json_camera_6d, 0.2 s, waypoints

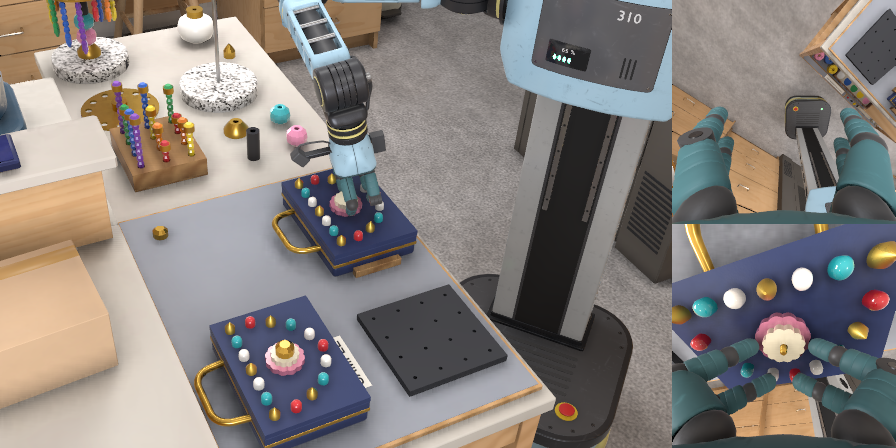R 37 -36 1386, 13 74 66, -20 -63 75, 43, tips 19 -30 114, 19 30 114, -19 16 109, -19 -16 109. L 473 -55 994, -3 77 64, -90 -29 31, 112, tips 19 66 131, 19 -66 131, -19 -66 131, -19 66 131. Base. Camera 920, 3 -77 -64
{"right": {"position": [0.037, -0.036, 1.386], "rotation": [-0.970, 0.235, -0.065, -0.203, -0.629, 0.750], "gripper": 0.043, "thumb": [0.019, -0.030, 0.114], "index": [0.019, 0.030, 0.114], "middle": [-0.019, 0.016, 0.109], "ring": [-0.019, -0.016, 0.109]}, "left": {"position": [0.473, -0.055, 0.994], "rotation": [-0.425, 0.569, -0.704, -0.905, -0.294, 0.309], "gripper": 0.112, "thumb": [0.019, 0.066, 0.131], "index": [0.019, -0.066, 0.131], "middle": [-0.019, -0.066, 0.131], "ring": [-0.019, 0.066, 0.131]}, "base": [0.000, 0.000, 0.000]}

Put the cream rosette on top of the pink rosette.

{"right": {"position": [0.036, -0.035, 1.386], "rotation": [-0.970, 0.235, -0.065, -0.203, -0.630, 0.750], "gripper": 0.057, "thumb": [0.019, -0.038, 0.120], "index": [0.019, 0.033, 0.116], "middle": [-0.019, 0.029, 0.114], "ring": [-0.019, -0.029, 0.114]}, "left": {"position": [0.473, -0.055, 0.994], "rotation": [-0.425, 0.569, -0.704, -0.905, -0.295, 0.308], "gripper": 0.112, "thumb": [0.019, 0.066, 0.131], "index": [0.019, -0.066, 0.131], "middle": [-0.019, -0.066, 0.131], "ring": [-0.019, 0.066, 0.131]}, "base": [0.000, 0.000, 0.000]}
